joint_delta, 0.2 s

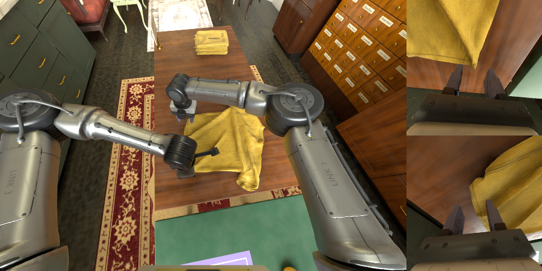R joints 92 0 -105 70 97 -77 -102, 560 77 67, 0 0 -100, -16 -99 0, 45. L joints 93 26 -107 131 82 -76 22, 338 58 66, 0 0 -100, -99 -12 0, 45. Torso joints 235. Base. Head 0 64. Camera 222 0 578, 44 0 -90, 0 -100 0

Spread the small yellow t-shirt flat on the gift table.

R483497494494488511500500 L479493486490472507503500 B500500500
